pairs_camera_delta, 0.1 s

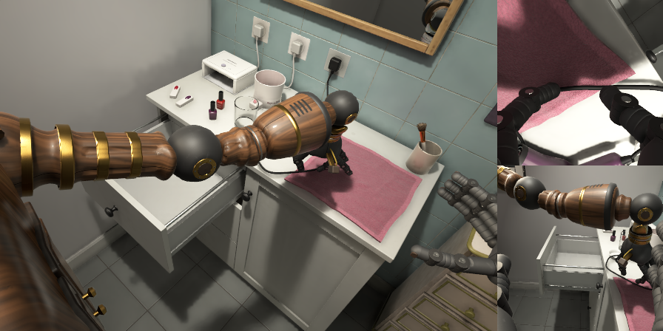R 299 82 486, -78 -50 37, 63 -62 48, 126, tips 0 -75 145, 23 74 147, 0 74 147, -23 74 147. L 176 6 872, -11 56 82, -99 -1 -13, 36, tips 0 28 145, 23 -102 129, 0 -26 147, -23 -102 129. Camera 1503, 9 -69 -72

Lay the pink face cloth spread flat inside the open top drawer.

R: position x=+0 y=+0 z=+0 index index_x=+0 index_y=+0 index_z=+0 middle middle_x=+0 middle_y=+0 middle_z=+0 ring ring_x=+0 ring_y=+0 ring_z=+0 | L: position x=+1 y=+0 z=+0 rotation rx=+0.0 ry=+0.3 rz=-0.2 thumb thumb_x=+0 thumb_y=+0 thumb_z=+0 index index_x=+0 index_y=+0 index_z=+0 middle middle_x=+0 middle_y=+0 middle_z=+0 ring ring_x=+0 ring_y=+0 ring_z=+0
